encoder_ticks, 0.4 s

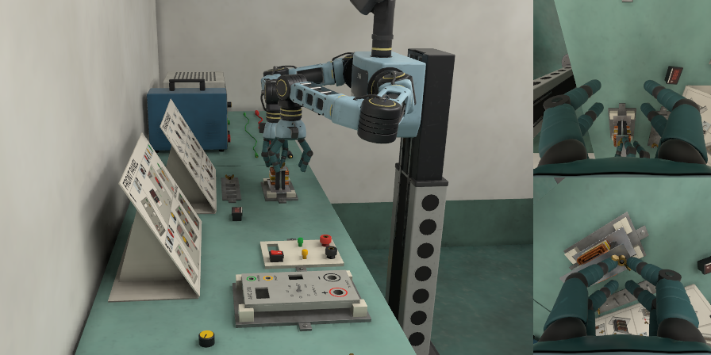R joints 80 12 -86 100 81 -93 26, 381 41 112, 0 0 -100, 47 89 0, 11, tips 19 -13 131, 19 14 131, -19 12 130, -19 -13 131. L joints 77 70 -72 132 -90 97 60, 363 236 161, 0 0 -100, 100 -1 0, 55, tips 19 36 131, 19 -35 131, -19 -35 131, -19 36 131. Torso joints 725. Base. Camera 581 1778 635, -9 -95 -31, -100 10 1
2961,2180,1068,3188,2968,987,2340,11,19,-13,131,19,14,131,-19,12,130,-19,-13,131,2919,2844,1233,3545,1024,3154,2736,55,19,36,131,19,-35,131,-19,-35,131,-19,36,131,725,0,0,2048

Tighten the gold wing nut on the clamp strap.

2944,2193,1072,3206,2954,981,2553,8,19,-12,131,19,12,131,-19,12,130,-19,-13,131,2911,2844,1226,3545,1013,3145,2736,56,19,36,131,19,-36,131,-19,-36,131,-19,36,131,731,0,0,2048
